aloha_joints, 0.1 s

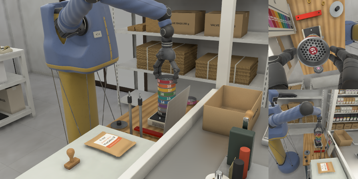R joints 118 30 -120 111 -68 17 3, 720 -130 1046, 0 -1 -100, -96 26 0, 106, tips 0 -65 177, 15 63 178, -15 63 178. Torso joints 719. Base. Camera 1410 -1474 1556, -53 77 -36, 83 55 -4
[2.062, 0.518, -2.088, 1.932, -1.192, 0.301, 0.057, 0.70, 0.000, -0.065, 0.177, 0.015, 0.063, 0.178, -0.015, 0.063, 0.178, 0.719, 0.000, 0.000, 0.000]

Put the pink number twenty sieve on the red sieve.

[2.085, 0.512, -2.068, 1.928, -1.212, 0.331, 0.061, 0.76, 0.000, -0.070, 0.177, 0.015, 0.068, 0.178, -0.015, 0.068, 0.178, 0.719, 0.000, 0.000, 0.000]
